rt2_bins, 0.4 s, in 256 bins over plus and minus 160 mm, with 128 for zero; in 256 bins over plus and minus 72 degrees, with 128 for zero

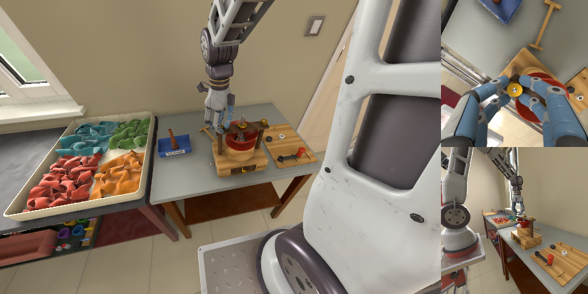R 730 86 230, 0 0 -100, 67 -74 0, 16, tips 19 -16 146, 18 16 147, -18 16 147, -18 -16 147. Camera 304 174 583, 67 -14 -73, -21 -98 0

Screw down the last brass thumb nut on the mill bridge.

0 128 128 128 128 128 213 222 128 128 128 128 128 128 128 128 128 128 128 128
